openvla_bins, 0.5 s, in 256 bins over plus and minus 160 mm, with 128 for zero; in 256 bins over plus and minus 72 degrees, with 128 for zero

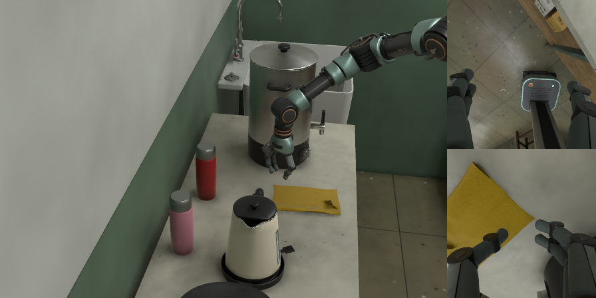R 191 77 1968, -1 85 53, -65 -41 64, 37, tips 0 -28 145, 12 27 146, -12 27 146. L 471 445 1191, 0 85 52, -57 -43 70, 126, tips 0 75 145, 12 -74 147, -12 -74 147. Camera 1161, 0 -85 -52

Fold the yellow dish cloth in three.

127 136 135 128 130 129 76 128 128 128 128 128 128 128 128 128 128 128 128 128 128 128 255 128 128 128 128 128 128 128 128 128
